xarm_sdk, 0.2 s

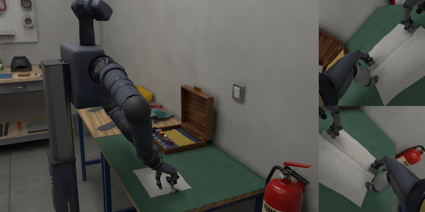R 262 -380 853, 3 -1 -100, 100 1 3, 40, tips 15 19 124, 24 74 125, 6 74 125, -10 40 66, -21 39 60. L 287 -190 853, 2 -1 -100, -96 27 -3, 39, tips 15 -20 124, 24 -74 125, 6 -74 125, -9 -40 66, -22 -39 59. Camera -332 -1385 1607, 46 83 -31, 88 -48 1
right.set_servo_cartesian([262.0, -380.3, 852.6, 178.4, 0.3, 90.3])
right.set_gripper_position(354)
right.move_thumb(14.9, 19.2, 124.1)
right.move_index(23.7, 74.0, 125.2)
right.move_middle(6.3, 74.4, 125.0)
right.move_ring(-10.1, 40.2, 65.8)
right.move_little(-21.0, 38.9, 59.7)
left.set_servo_cartesian([287.0, -189.6, 852.6, -178.5, -0.1, -105.6])
left.set_gripper_position(349)
left.move_thumb(15.2, -19.7, 124.1)
left.move_index(23.8, -74.3, 125.3)
left.move_middle(6.0, -73.9, 124.9)
left.move_ring(-9.4, -39.6, 66.0)
left.move_little(-21.5, -38.7, 59.4)

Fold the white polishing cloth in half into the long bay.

right.set_servo_cartesian([262.1, -380.4, 852.5, 178.4, 0.3, 90.3])
right.set_gripper_position(353)
right.move_thumb(15.1, 19.1, 124.1)
right.move_middle(6.2, 74.5, 125.0)
right.move_ring(-10.2, 40.1, 65.9)
right.move_little(-20.7, 38.9, 59.6)
left.set_servo_cartesian([287.1, -189.6, 852.5, -178.5, -0.1, -105.6])
left.set_gripper_position(352)
left.move_thumb(15.4, -19.7, 124.2)
left.move_ring(-9.5, -40.0, 65.6)
left.move_little(-21.2, -38.8, 59.3)
